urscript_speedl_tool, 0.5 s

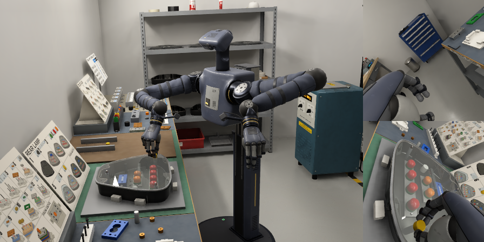R -154 642 1605, 0 100 0, -42 0 -91, 14, tips 15 32 124, 24 61 126, 6 61 125, -10 40 59, -21 40 53. L 231 552 1244, 0 98 -19, 2 19 98, 27, tips 15 -26 124, 23 -68 126, 6 -67 126, -10 -40 66, -21 -39 60. Base. Camera 734, -1 29 96, 100 4 0

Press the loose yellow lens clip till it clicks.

speedl(in_tool([0.000, 0.001, 0.002, 0.00, 0.00, 0.00]), a=5) # right
rq_move(188) # right
set_thumb([-0.004, -0.053, 0.016]) # right
set_index([0.004, 0.036, 0.007]) # right
set_middle([0.001, 0.028, 0.009]) # right
set_ring([0.000, -0.001, 0.004]) # right
set_little([-0.001, 0.000, 0.002]) # right
speedl(in_tool([0.000, 0.000, 0.000, 0.00, 0.00, 0.00]), a=5) # left
rq_move(184) # left
set_thumb([0.000, 0.000, 0.000]) # left
set_index([0.000, 0.000, 0.000]) # left
set_middle([0.000, 0.000, 0.000]) # left
set_ring([0.000, 0.000, 0.000]) # left
set_little([0.000, 0.000, 0.000]) # left
set_base([0.000, 0.000, 0.000])
